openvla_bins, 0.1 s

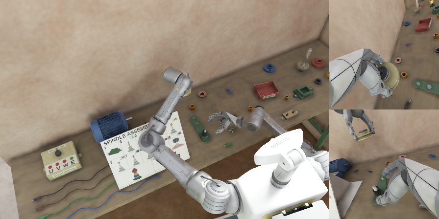R 276 92 1705, -74 54 39, -24 -77 59, 69, tips 12 8 134, 26 93 135, 7 93 135, -11 44 71. L 106 -117 1687, 5 61 79, -39 74 -54, 79, tips 11 -4 134, 25 -99 136, 6 -98 136, -11 -94 131. Camera 1518, -5 -60 -80

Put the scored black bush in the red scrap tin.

128 128 128 128 128 128 170 128 128 128 128 128 128 128 128 128 128 128 128 128 128 128 128 128 128 156 128 128 128 128 128 128 128 128 128 128 128 128
